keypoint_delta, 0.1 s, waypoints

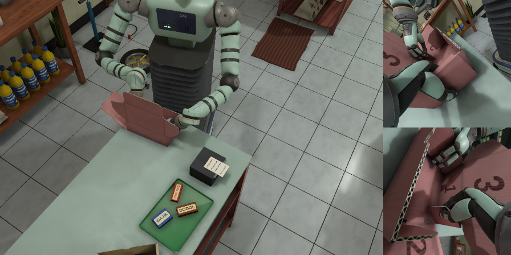R -238 1329 1019, -38 90 -22, 50 0 -87, 0, tips 14 34 104, 18 43 105, 4 43 104. L -69 1360 978, 0 100 0, 93 0 -37, 45, tips 13 -20 104, 17 -80 107, 4 -75 105. Base. Camera 2180, 1 80 59, 100 -2 0

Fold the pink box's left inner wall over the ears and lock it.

R500504499499500503499501503t508532481i497478487m500492495 L503502498485500506511499495t501490498i500504500m500503500 B500499500
